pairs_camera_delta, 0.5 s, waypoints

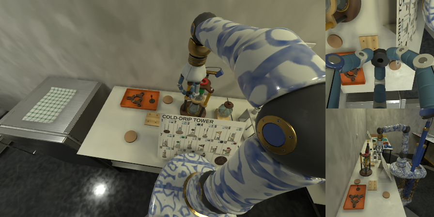R 117 -71 541, 0 61 80, -67 59 -45, 21, tips 0 -19 146, 17 9 146, -15 9 146. Base. Head 8 53. Camera 774, 0 -60 -80

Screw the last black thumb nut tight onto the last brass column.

position x=+120 y=-64 z=+50 rotation rx=+0.5 ry=-1.5 rz=-2.2 grip=-15 thumb thumb_x=+0 thumb_y=+15 thumb_z=-8 index index_x=-21 index_y=-13 index_z=-13 middle middle_x=+21 middle_y=-11 middle_z=-13 | base forward=+0 left=+0 turn_left=+0.0
